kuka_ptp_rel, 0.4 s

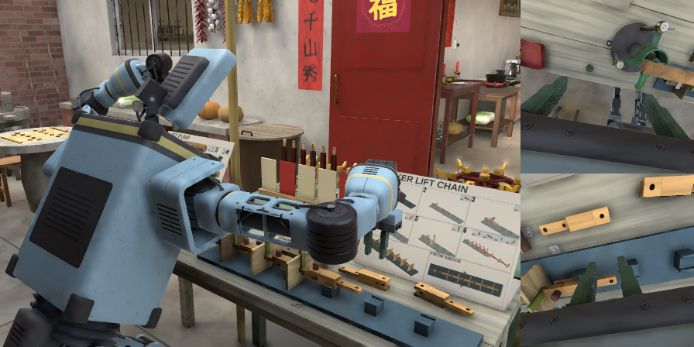R joints 132 90 -93 105 92 -96 15, 409 -535 118, 0 0 -100, 1 -100 0, 29. L joints 161 54 -84 108 -54 116 -116, 389 270 368, 0 0 -100, 0 -100 0, 110. Torso joints 320. Base. Camera -585 -997 648, 73 62 -29, 64 -76 -2

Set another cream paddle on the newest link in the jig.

R: PTP_REL {A1 0.99, A2 -13.76, A3 -2.77, A4 -2.63, A5 1.62, A6 2.55, A7 11.01}
L: PTP_REL {A1 -0.15, A2 0.00, A3 0.20, A4 0.00, A5 -0.04, A6 0.08, A7 0.06}
